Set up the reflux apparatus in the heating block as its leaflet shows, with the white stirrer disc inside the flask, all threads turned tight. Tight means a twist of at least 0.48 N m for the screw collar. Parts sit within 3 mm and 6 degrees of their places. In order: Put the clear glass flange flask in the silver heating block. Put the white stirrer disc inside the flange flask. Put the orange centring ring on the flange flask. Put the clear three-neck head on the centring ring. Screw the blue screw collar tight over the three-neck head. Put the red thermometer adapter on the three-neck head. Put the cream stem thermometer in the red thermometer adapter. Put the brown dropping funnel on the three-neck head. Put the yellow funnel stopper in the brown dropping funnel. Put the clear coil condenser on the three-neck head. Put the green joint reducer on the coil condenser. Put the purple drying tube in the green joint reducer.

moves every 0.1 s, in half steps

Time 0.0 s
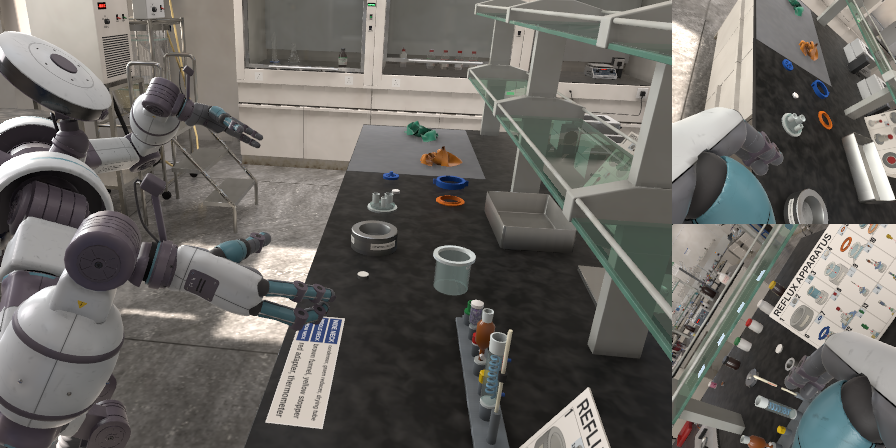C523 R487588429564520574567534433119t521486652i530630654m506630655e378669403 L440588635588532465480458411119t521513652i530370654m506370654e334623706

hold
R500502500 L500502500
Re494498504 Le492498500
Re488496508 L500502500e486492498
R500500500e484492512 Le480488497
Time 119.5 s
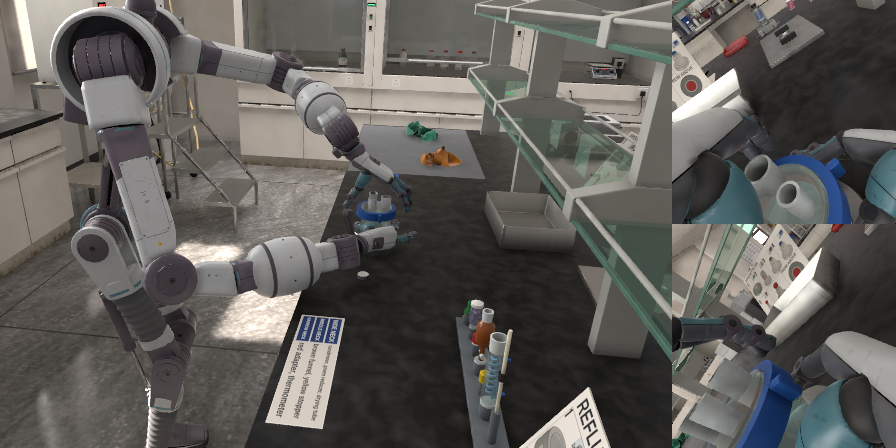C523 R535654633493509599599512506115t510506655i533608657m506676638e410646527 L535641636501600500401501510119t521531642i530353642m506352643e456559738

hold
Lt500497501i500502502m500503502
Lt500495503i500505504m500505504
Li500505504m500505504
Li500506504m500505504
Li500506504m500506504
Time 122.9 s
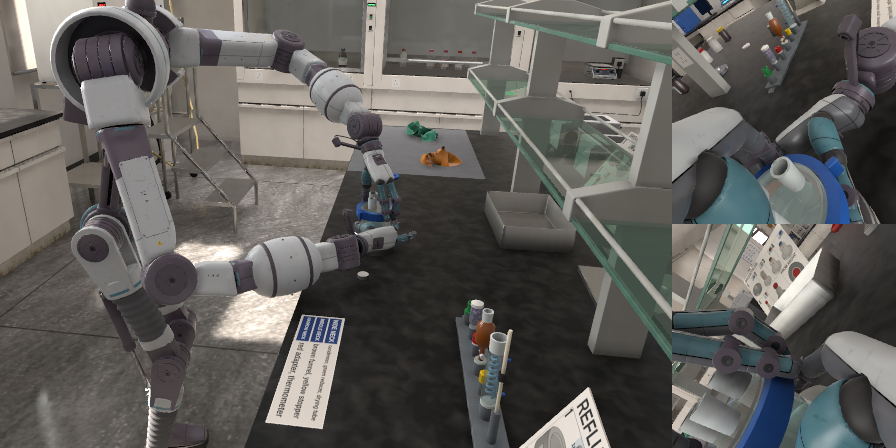C523 R535654633493509599599512506115t510506655i533608657m506676638e410646527 L535641635502600499454501589113t522507653i530371654m505377654e458542739

L502506502503550504500
L502504502503558504500e510548478
L502506502503568504500
L500506502502578502500e531538449
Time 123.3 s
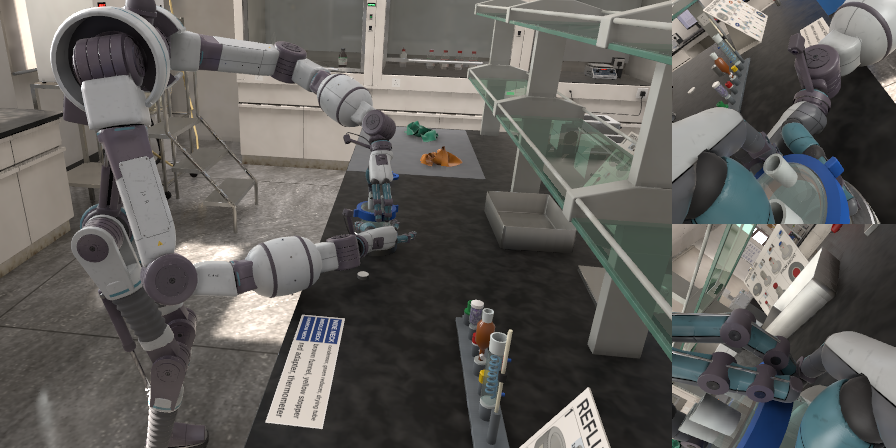C523 R535654633493509599599512506115t510506655i533608657m506676638e410646527 L535641635502600499485501599113t522507653i530371654m505377654e460551735

L500506502504590501500t498475503i499518504m502513500
L502506502504604501500e559520407
L502506502507614503500
L502504502507618503500e568498380
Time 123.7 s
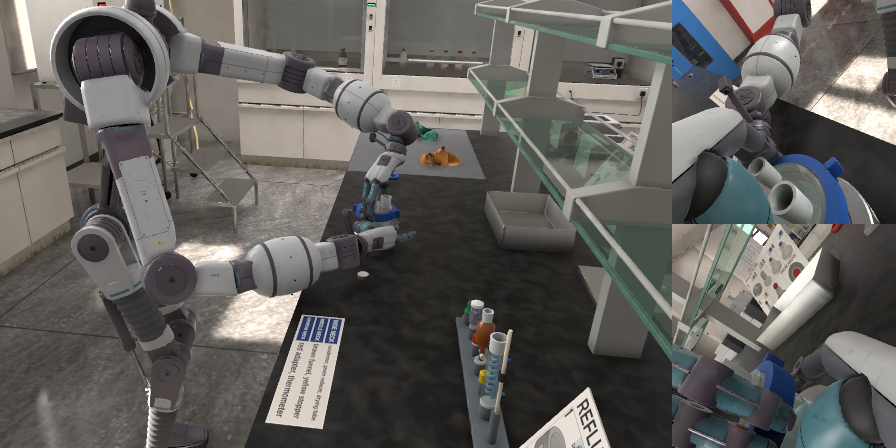C523 R535654633493509599599512505115t510506655i533608657m506676638e409646527 L535642635502600498557501582113t520507653i530372654m505377654e469557720

L502504502506614501500
L503504504506608501500t502474503e550484394
L503504504508590500500
L503504504508568498500
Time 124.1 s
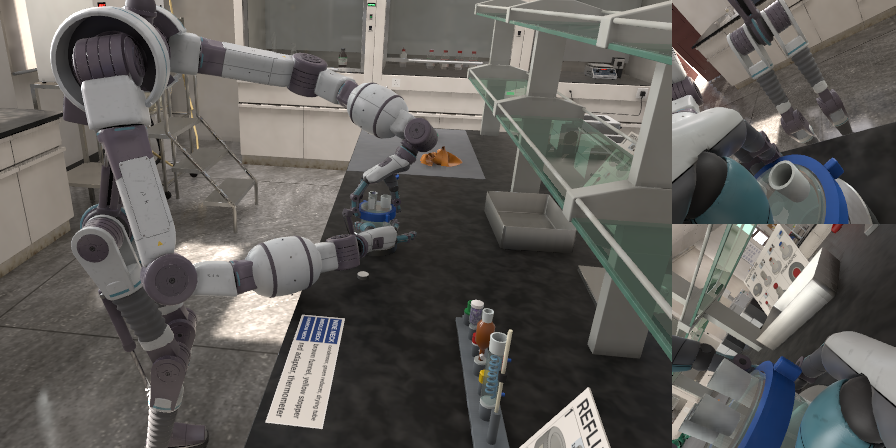C523 R535654633493509599599512506115t510506655i533608657m506676638e410646527 L535642635500600497597501524112t520508653i530373654m505377654e479555700

L503504505506544499500
L504504507504532499500
L503504505504526499500e509486482
L503504505504526497500
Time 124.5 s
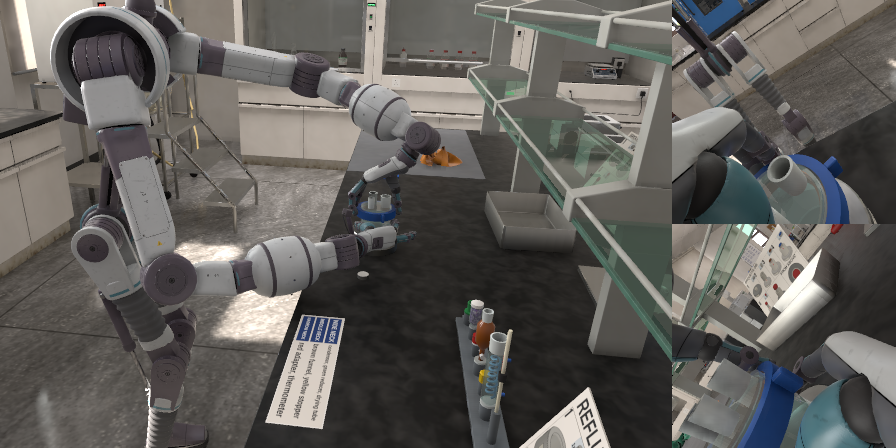C523 R535654633494509599599512505116t510506655i533608657m506676638e409646527 L535642635499600499600501499112t523508653i529373654m504377654e481554694

L503504505504524497500
L503504505502522498500t497475503
L504504507502518498500
hold
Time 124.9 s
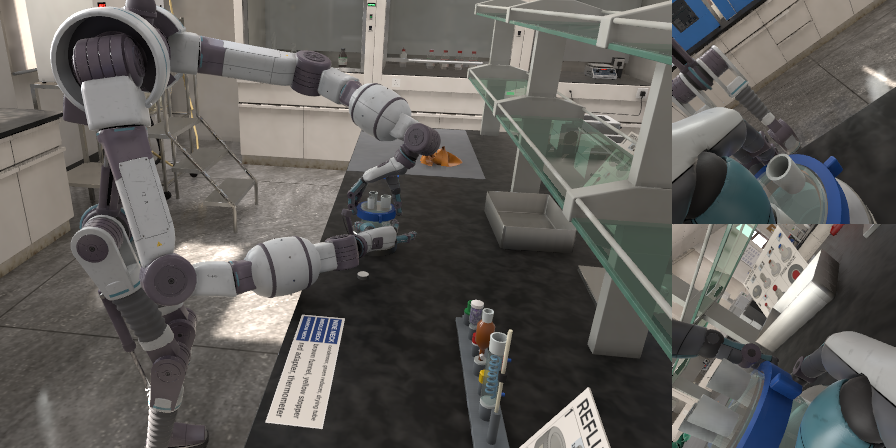C523 R535654633495509599599512504116t510506655i534608657m506676638e409647527 L535642635500600499599500488112t524508653i529373654m504378654e481553693

Lt495475503i500516504m504512501
hold
hold
R508502498t501517501i499490500
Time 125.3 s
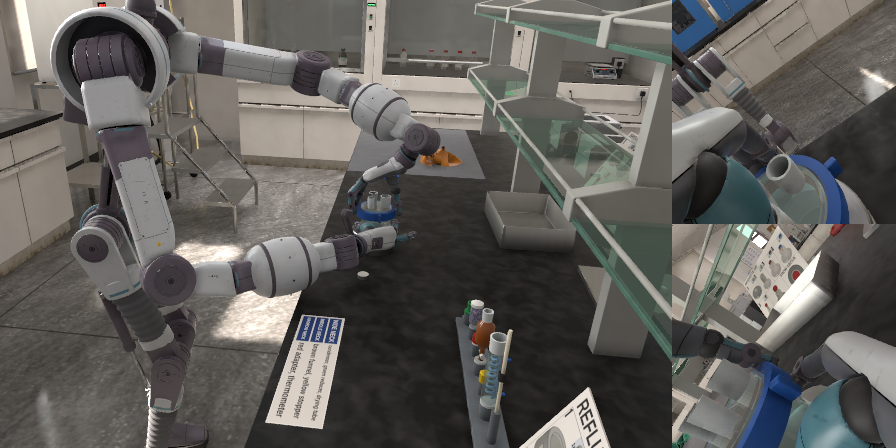C523 R535654633495509599599512504116t510506655i534608657m506676638e409647527 L535642635500600499599500486113t523508653i528372654m504377655e482553692

R508500498t500504500i500498500 Lt494475502
Rt499500500i500501500
R505500497t499500500
R504500491i500501500
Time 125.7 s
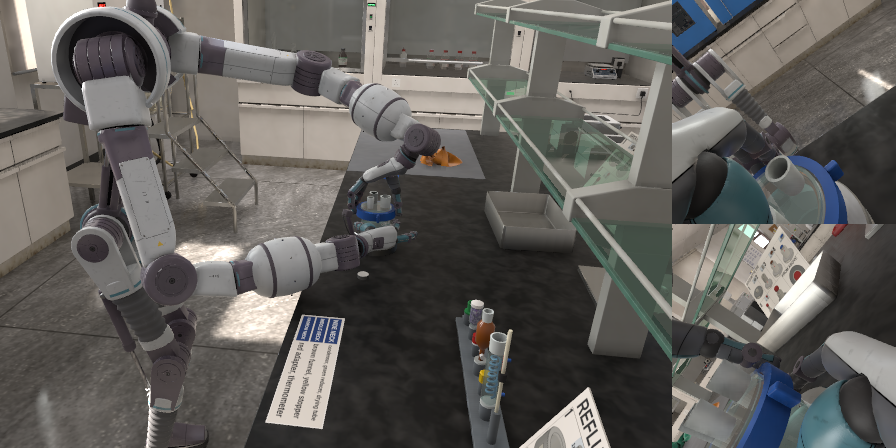C523 R535654633494509599599511505119t510502654i534609657m506676638e409647528 L535642635499600499599501485112t517507653i530372654m505377655e482552692

R504500481t500502500i500502500 L503504504502500498500t502476503
R505498462t505494499i499509499m500484509 L503504504502492498500
R506494446t507490499i498510500m500482511 L504504501501486496500t504476504
R505492432t507490499i498509499m500482510 L503504504499482496500
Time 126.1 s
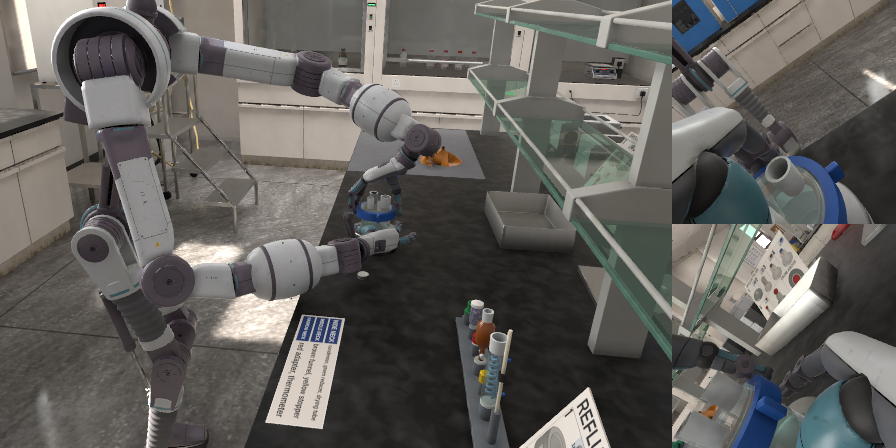C523 R536653626494509599599510505119t514497654i533617657m506663646e409646524 L535642635499600500599501489113t516508653i530372654m506377655e482553692

R506490427t505492499i498509498m500481507 L503504504499482496500
R504492430t504495499i499508498m500478505 Lt505475504i497517504
R506490438t503495499i499506498m500481503
R505494454t502497499i499504499m500488502 Lt507475504
